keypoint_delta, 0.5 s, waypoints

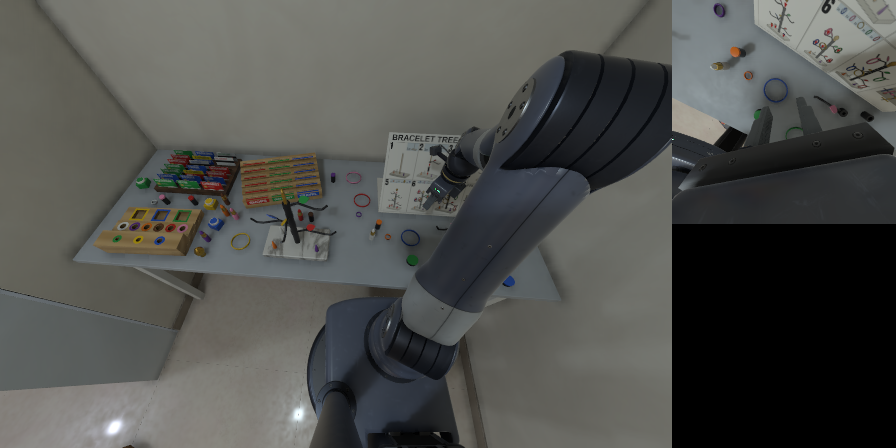R 300 554 439, -8 99 8, 73 0 69, 37. Base. Camera 742, 0 84 54, 100 0 0

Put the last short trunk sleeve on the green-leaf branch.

R631556519502501508523501476 B500500500
